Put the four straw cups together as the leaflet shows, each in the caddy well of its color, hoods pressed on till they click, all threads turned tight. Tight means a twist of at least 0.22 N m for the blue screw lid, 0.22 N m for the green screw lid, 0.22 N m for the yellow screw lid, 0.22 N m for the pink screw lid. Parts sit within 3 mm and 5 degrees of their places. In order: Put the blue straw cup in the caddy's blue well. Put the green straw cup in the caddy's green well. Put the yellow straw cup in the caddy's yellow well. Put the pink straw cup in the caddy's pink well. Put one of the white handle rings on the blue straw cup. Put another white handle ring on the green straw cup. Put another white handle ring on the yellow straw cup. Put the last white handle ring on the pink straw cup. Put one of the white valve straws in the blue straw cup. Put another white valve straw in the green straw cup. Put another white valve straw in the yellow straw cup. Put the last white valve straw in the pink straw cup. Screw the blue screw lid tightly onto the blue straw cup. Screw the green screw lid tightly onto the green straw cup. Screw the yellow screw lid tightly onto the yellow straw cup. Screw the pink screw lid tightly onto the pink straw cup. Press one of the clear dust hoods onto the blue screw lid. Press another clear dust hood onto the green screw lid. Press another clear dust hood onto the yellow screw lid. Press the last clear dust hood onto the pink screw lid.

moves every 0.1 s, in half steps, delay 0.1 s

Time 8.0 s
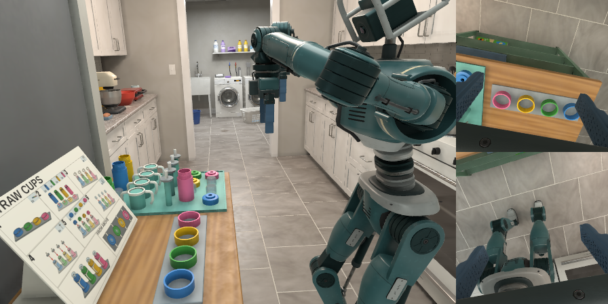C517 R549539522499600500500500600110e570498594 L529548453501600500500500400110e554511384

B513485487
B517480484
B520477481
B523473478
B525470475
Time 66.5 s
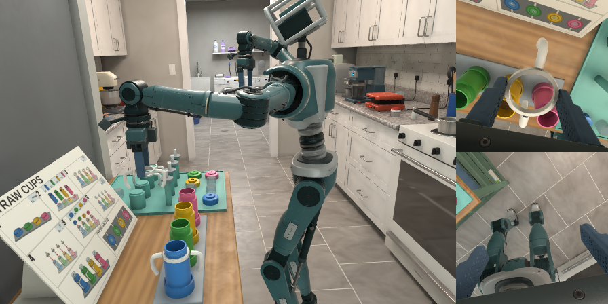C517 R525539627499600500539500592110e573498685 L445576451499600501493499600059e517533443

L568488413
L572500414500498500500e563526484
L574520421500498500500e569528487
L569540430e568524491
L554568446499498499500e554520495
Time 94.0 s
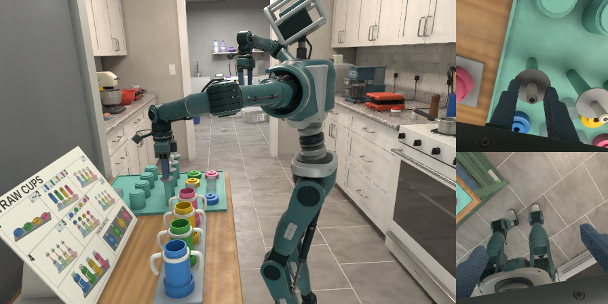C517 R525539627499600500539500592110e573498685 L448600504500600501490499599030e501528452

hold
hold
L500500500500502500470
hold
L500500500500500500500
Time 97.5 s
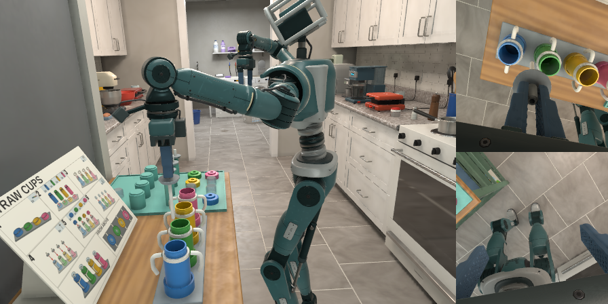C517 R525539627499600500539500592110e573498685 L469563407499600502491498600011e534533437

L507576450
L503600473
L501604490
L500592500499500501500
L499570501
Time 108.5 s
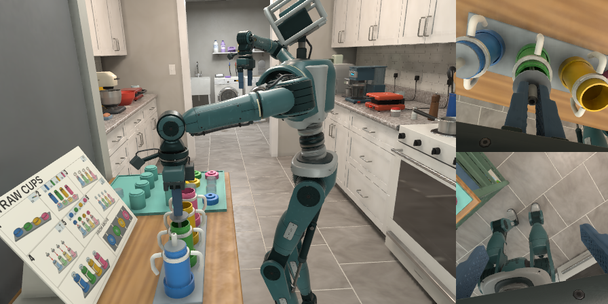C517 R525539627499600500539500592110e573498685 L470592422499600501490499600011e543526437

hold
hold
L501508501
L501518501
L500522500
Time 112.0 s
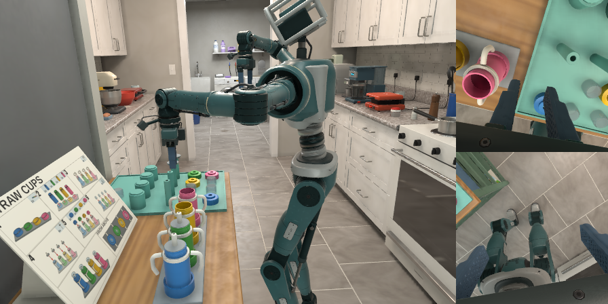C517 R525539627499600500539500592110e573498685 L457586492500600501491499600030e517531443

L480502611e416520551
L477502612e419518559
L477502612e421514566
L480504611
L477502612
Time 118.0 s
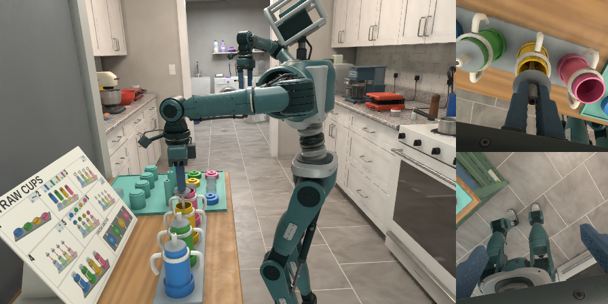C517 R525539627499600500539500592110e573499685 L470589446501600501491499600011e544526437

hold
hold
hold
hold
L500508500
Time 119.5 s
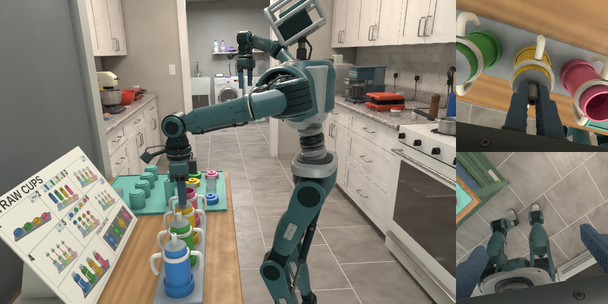C517 R525539627499600500539500592110e573499685 L470597446500600501490499600012e542526437

L500500500500500500500
hold
hold
hold
hold
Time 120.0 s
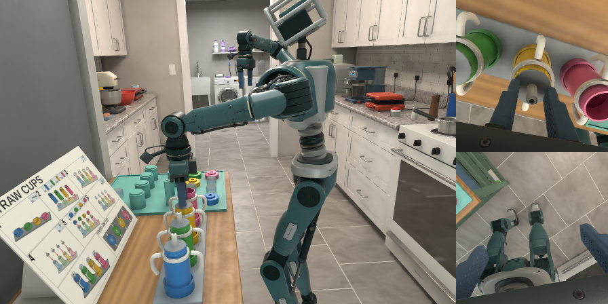C517 R525539627499600500539500592110e573499685 L470597446501600501490499600030e542526437

hold
L500470503
L499442510
L492442541
L484460577
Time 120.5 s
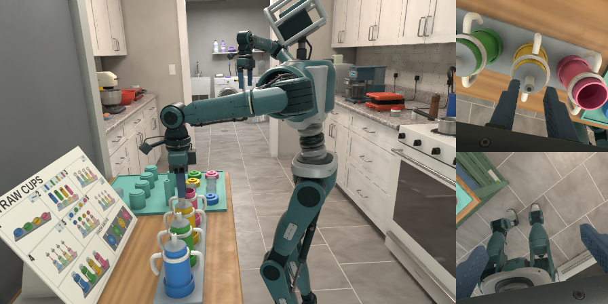C517 R525539627499600500539500592110e573499685 L470591447500600501490499600030e543525437

L479482600e460514502
L477496606
L477500606
L480502609
L478502610
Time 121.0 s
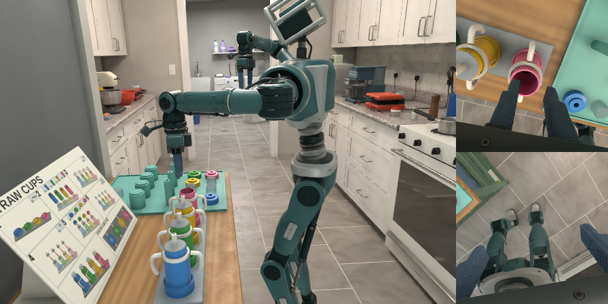C517 R525539627499600500539500592110e573498685 L465586472501600501491499600030e532528438

L478502610
L477502609
L478502607
L478500607
L480500606501500501500
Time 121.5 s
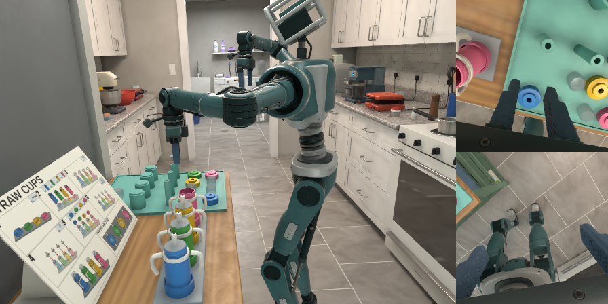C517 R525539627499600500539500592110e573498685 L459586504501600501491499600030e510533446

L478502607e421512561
L478502607e424512569
L478500607
L480502609
L478502607
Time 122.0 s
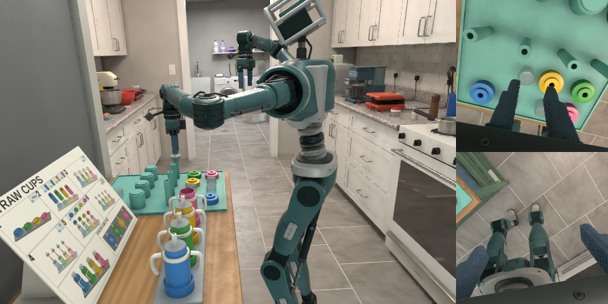C517 R525539627499600500539500592110e573498685 L453587533501600501491499600030e490538463

L480502606
L481502607
L481502604
L483510587
L487518561
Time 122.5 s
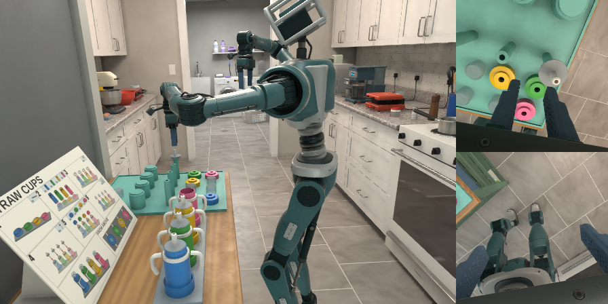C517 R525540627499600500539500592110e573498685 L448587561501600501491499600030e475541488

L493514531
hold
hold
L500500500
hold
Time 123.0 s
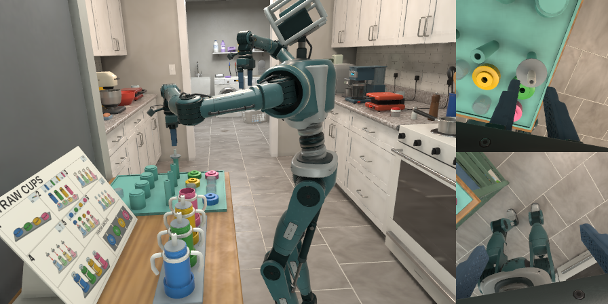C517 R525539627499600500539500592110e573498685 L447589567501600501491499600030e473542496

hold
hold
hold
hold
L500516500
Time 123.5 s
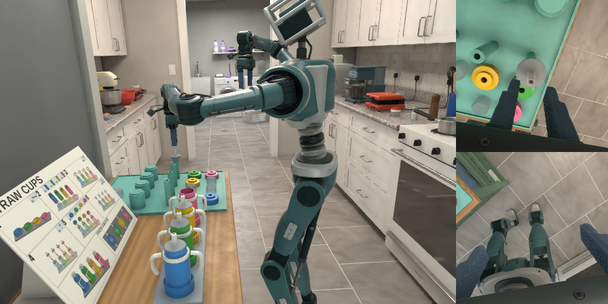C517 R525539627499600500539500592110e573498685 L447590567501600501491499600030e473542496

L499530499
L499540499
L499540499
L500534500
L500524500
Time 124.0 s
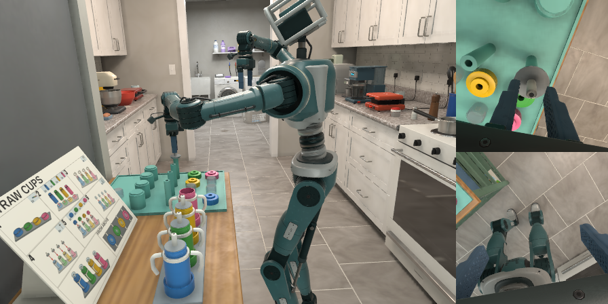C517 R525539627499600500539500592110e573498685 L447598567501600501491499600030e474545496

L500512500499500501500
hold
hold
hold
L500500500500500500470
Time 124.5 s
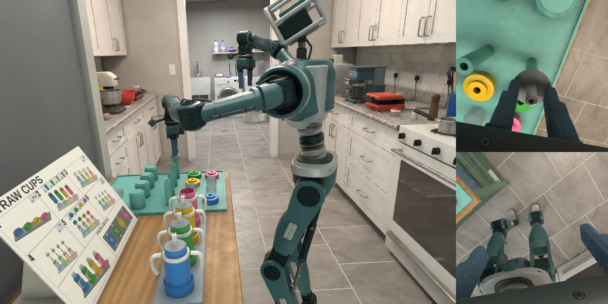C517 R525539627499600500539500592110e573498685 L447600567500600500491500600030e474546496

hold
hold
hold
hold
hold
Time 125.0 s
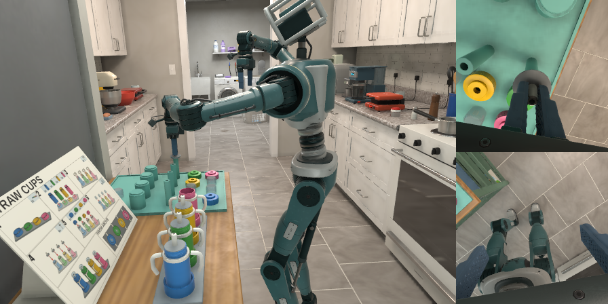C517 R525539627499600500539500592110e573498685 L447600567500600500491500600011e474546496

hold
hold
L500468500
L500432500
L500404500
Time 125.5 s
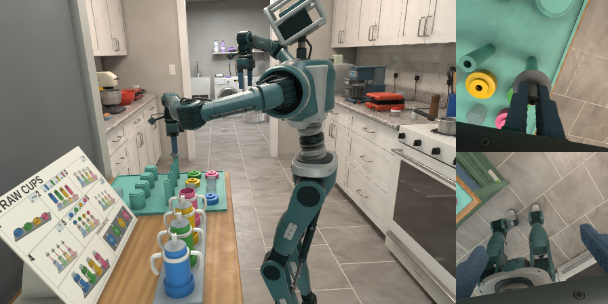C517 R525540627499600500539500592110e573498685 L447596567500600500491500600011e474545496

L501394501e494450503
L503390497e495446506
Re499500499 L504396487e498440496
L510424453e510452463
L519454417e525470422
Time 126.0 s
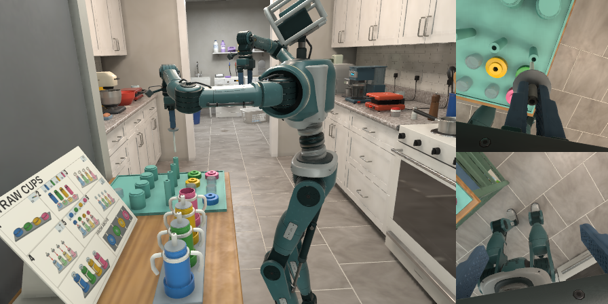C517 R525540628499600500539500592110e573498685 L447568564500600500491500600011e473532496

L525480395
L527492392
L526496394
L526496391
L527496390
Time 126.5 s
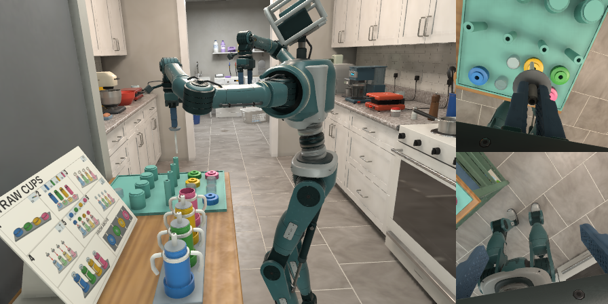C517 R525540627499600500539501592110e573498685 L454564537500600500491499600011e482529473

L527496392
L527496392
L526494391
L527496390
L527496392
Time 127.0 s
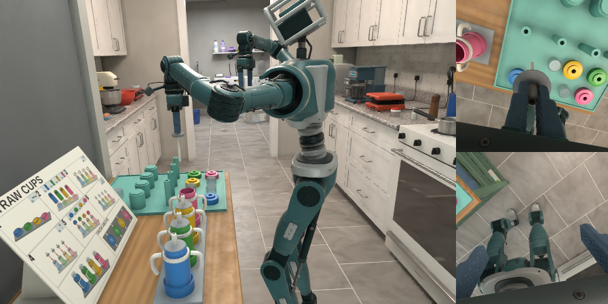C517 R525540627499600500539501592110e573498685 L461563508500600501491499600011e502531452

L527496392
L527496392
L526498391499498499500
L526508397
L519542425
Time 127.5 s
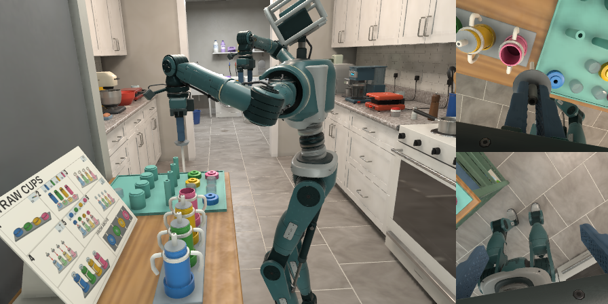C517 R525539627499600500539501592110e573498685 L468562479500600501490499600011e525531440

L511580456
L503602481e534498493
L501606493e520500496
L499594499e507500498
L500574500
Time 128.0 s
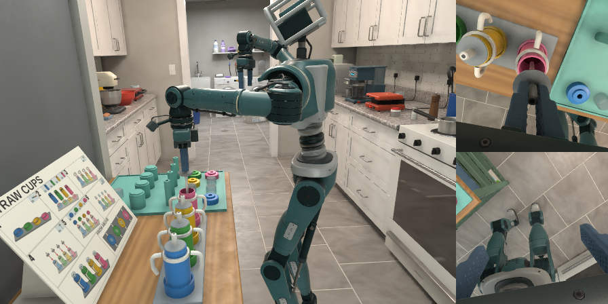C517 R525540627499600500539500592110e573498685 L470585470501600500490500599011e537531437

L500540500
hold
L500500500
hold
L500502500500502500500
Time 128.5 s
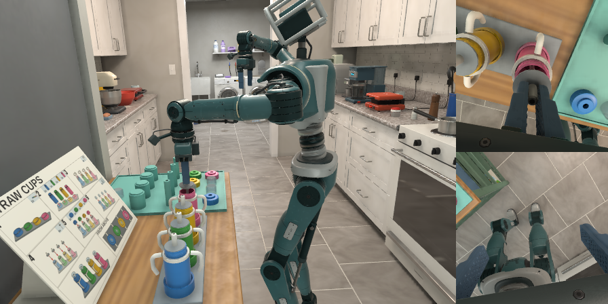C517 R525539627499600500539500592110e573498685 L470592470500600501490499599011e537530437

L500508500
L500516500501500499500
L499520501
L499518501
L500514500
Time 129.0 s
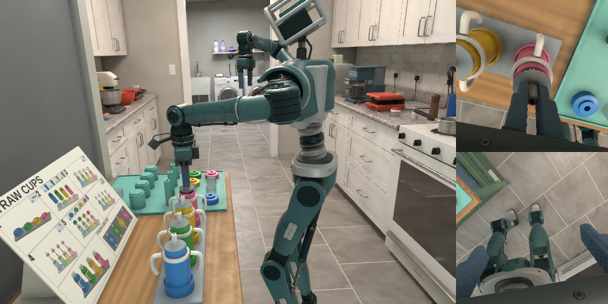C517 R525539627499600500539500592110e573498685 L470596471501600501490499600011e536530437

L500510500
hold
hold
hold
L500500500500500500540
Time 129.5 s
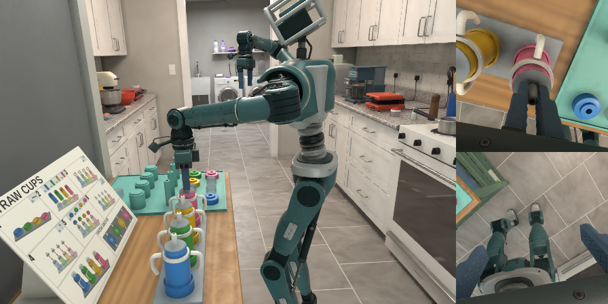C517 R525539627499600500539500592110e573498685 L470598471501600501490499600011e536530437

L500500500500500500540
L500500500500500500538
hold
hold
hold
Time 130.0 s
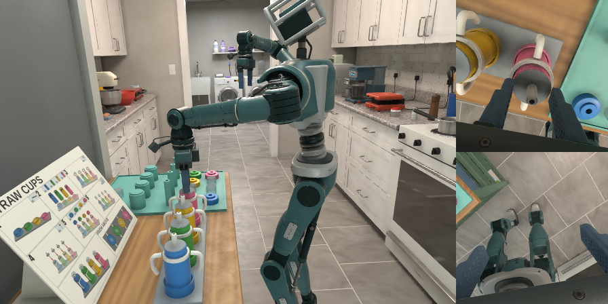C517 R525539627499600500539500592110e573498685 L470598471501600501490499600047e536530437

hold
hold
hold
hold
L501470501
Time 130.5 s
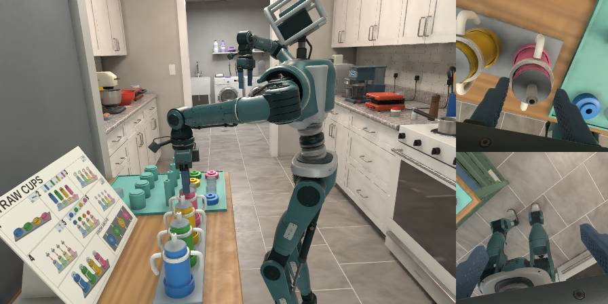C517 R525539627499600500539500592110e573498685 L470598471501600501490499600054e536530437

L509446505500492500500
L535468527499464501500e525502496
L562508548499434501500e534502496
L565536562500418500500e521500498
L556550569500412500500e497498500
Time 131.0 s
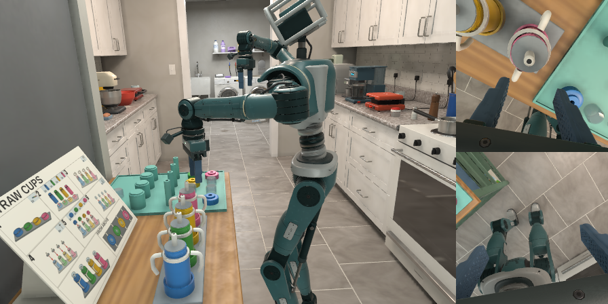C517 R525539627499600500539500592110e573498685 L477592476500600501466499594054e541530436

L539556576500412500500e468502503
L525556582500414500500e444506506
L510558587503414500500
L500560586503418500500
L492554571500436500500
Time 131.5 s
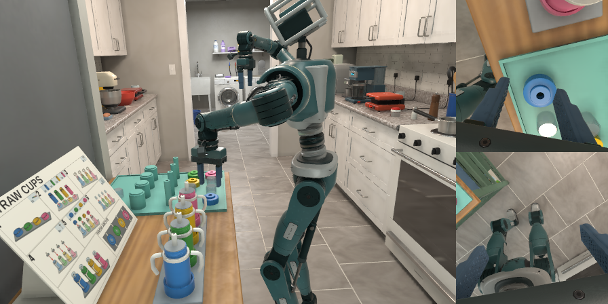C517 R525540627499600500539500592110e573499685 L487608499501600501406500534054e530531438

L491544549500458500500
L495526523501478501500
L499508507
hold
L500500500
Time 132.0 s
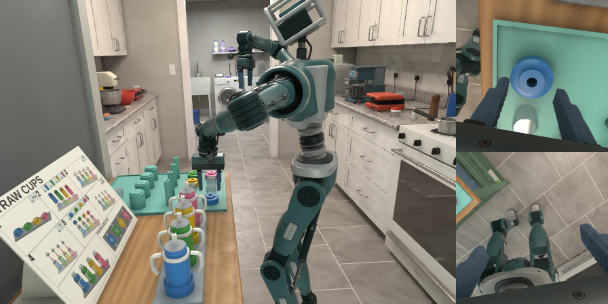C517 R525539627499600500539500592110e573498685 L485616508500600501400500508054e515535443

L500502500
L501510499
L501518499
L501522499
L499524499
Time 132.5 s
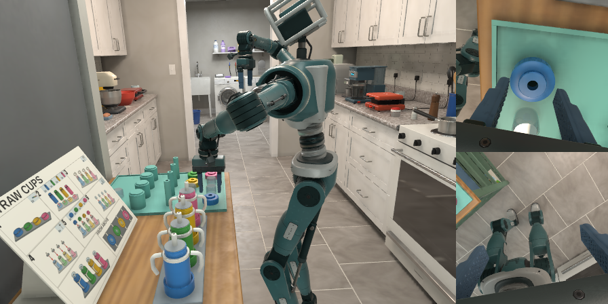C517 R525539627499600500539500592110e573498685 L486619508500600501400500508054e515535444

L500520500
L500514500
hold
L500502500
hold
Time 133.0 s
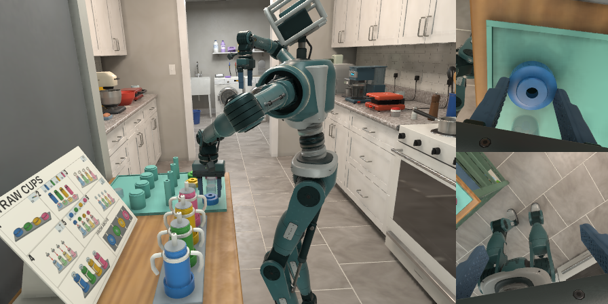C517 R525539627499600500539500592110e573498685 L485622507500600501400500508054e513536445

hold
L500500500501500499465
hold
hold
hold
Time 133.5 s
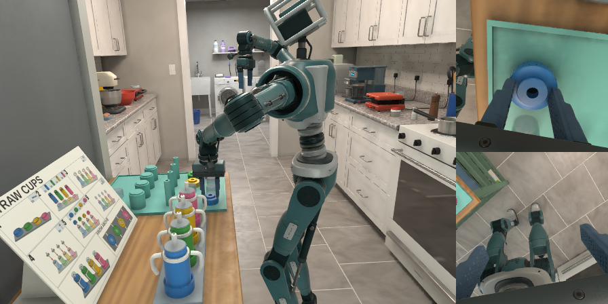C517 R525539627499600500539500592110e573498685 L486622507501600502400501508036e513536444

hold
hold
hold
hold
L500470497499498499500
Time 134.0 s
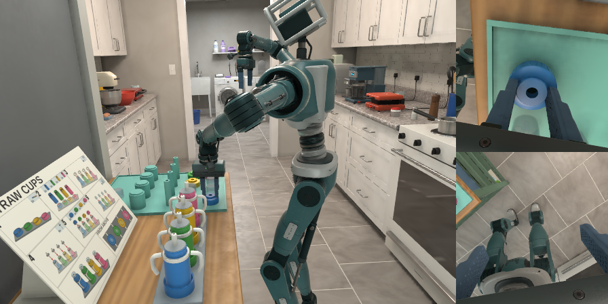C517 R525539627499600500539500592110e573498685 L486622507501600502400501508035e513536444

L502440491499496499500
L507418471500488500500
L513412447500478500500
L516418426500470500500e609488466
L517432413500464500500
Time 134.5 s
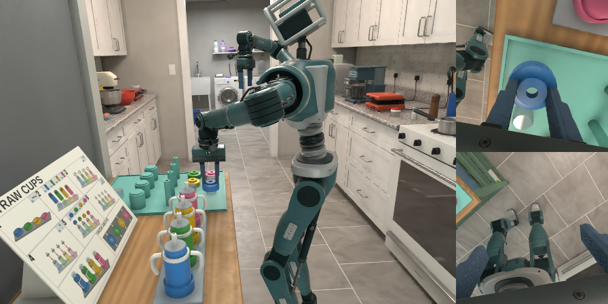C517 R525540627499600500539500592110e573498685 L487604499501600501400501496035e525532440

L517446404500458500500
L515456395499456499500
L509462392499456499500
L505468391500454500500e570502507
L500470390500452500500e556504507
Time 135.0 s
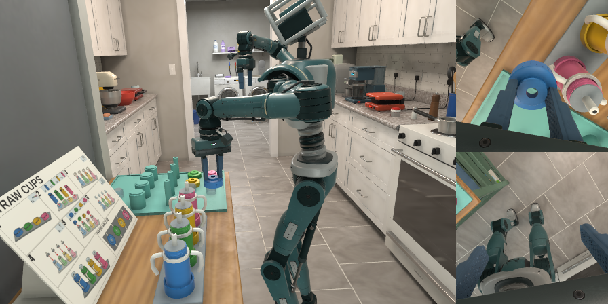C517 R525540627499600500539500592110e573498685 L490592476500600502407501462035e554530436

L496472391500452500500e534500507
L492472390499452499500e521496503
L488472392499452499500e507496501
L482472392499452501500e493494499
L476474392499454501500e481498497
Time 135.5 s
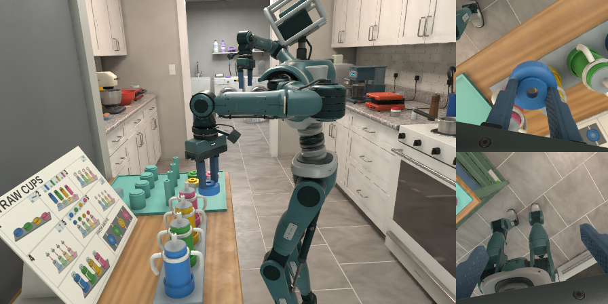C517 R525540627499600500539500592110e573498685 L488584443500600502436502423035e563530438

L469474394499454501500e464496495
L465478396499454499500e452500494
L460484396499452499500
L457494396499452501500
L455516400497456500500
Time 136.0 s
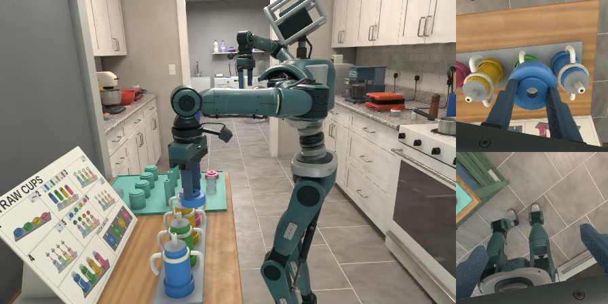C517 R525539627499600500539500592110e573498685 L479578415499600503475502403035e553529436

L456536412497460500500
L466552439497474500500
L480556468496486502500
L492536488
hold
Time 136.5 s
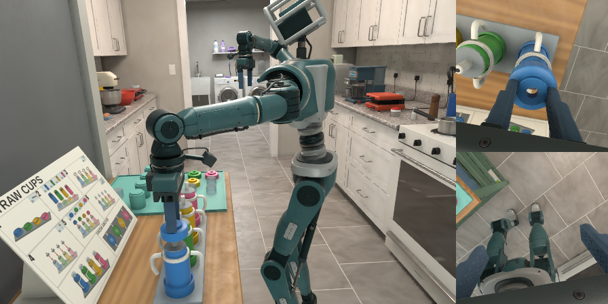C517 R525540627499600500539500592110e573498685 L471587398499600501500501400035e536530437

hold
hold
L500508500501500499500
L500516500e494510500
L499520501
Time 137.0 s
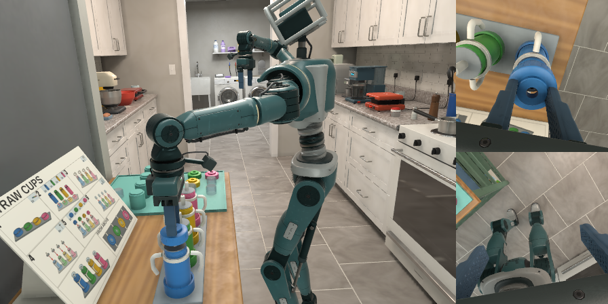C517 R525540627499600500539500592110e573498685 L471590398499600501501501400035e535530437

L499520501
L500518500
L500516500
L500514500
L500512500
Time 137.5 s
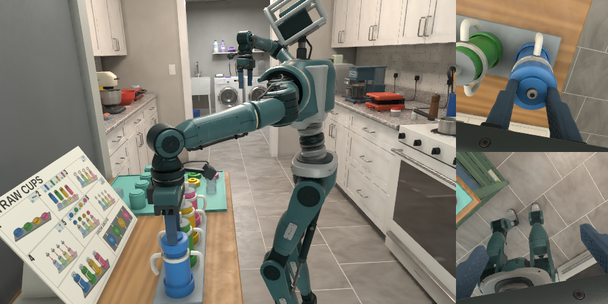C517 R525539627499600500539500592110e573498685 L471595398499600501501501400035e535531437

hold
hold
hold
L499510501500514500500
L499518501499534499500
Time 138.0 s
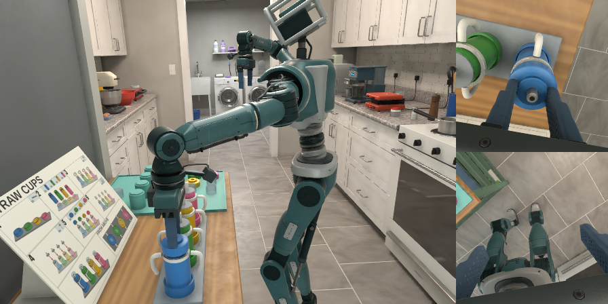C517 R525539627499600500539500592110e573498685 L471596398499600501500501400035e534532437

L500518500499564499500
L500518500501592499500
L500518500501606499500e499508499
L500518500500608497500e499508499
L500518500499608499500e499506499
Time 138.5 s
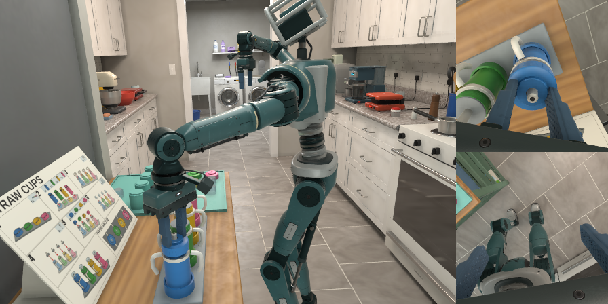C517 R526540628499600500539501592110e573499685 L471597398498600501434500425034e534532437

L499518499501608499500e497502500
L499518499501608499500e497504500
L499518499499608499500e500502500
L499518499499608499500e500502500
L499518499501608499500e500504500
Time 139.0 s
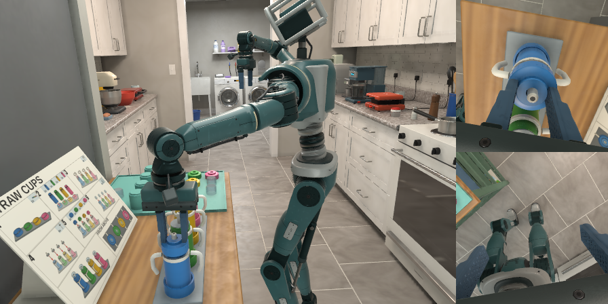C517 R526540628499600500539501592110e573498685 L471597398499600500401499513034e534532437

L500518500501608499500e500504500
L500518500500608500500e501502499
L500518500501610499500e500502500
L499518499500610497500e500504500
L499518499500608497500e500504500
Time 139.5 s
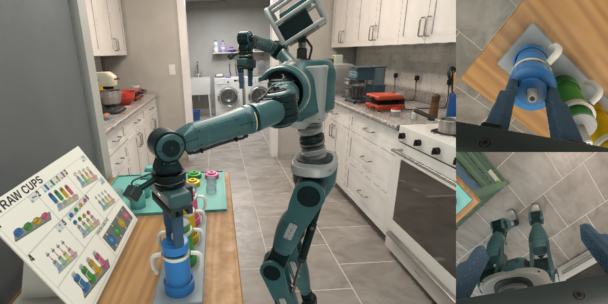C517 R526540628499600500539501592110e573499685 L471597398499600500456499590034e534533437

L499518499501606499500e501502499
L499518499501608499500e503502500
L500518500500608500500e503504500
L500518500500610500500e503504500
Re499500501 L499518499501610499500e500504500
